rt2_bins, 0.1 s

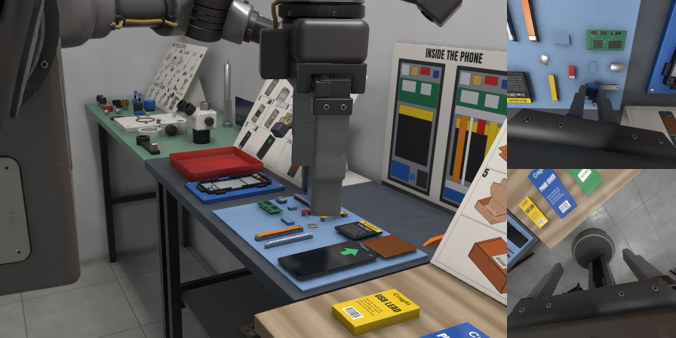R 318 -161 1061, 0 0 -100, -31 -95 0, 110. L 599 386 829, -3 0 -100, 8 100 -1, 22. Base. Camera 135 -508 1188, 34 89 -30, 94 -35 1

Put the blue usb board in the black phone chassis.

0 128 128 128 128 128 128 0 121 135 129 127 130 114 210 128 128 128
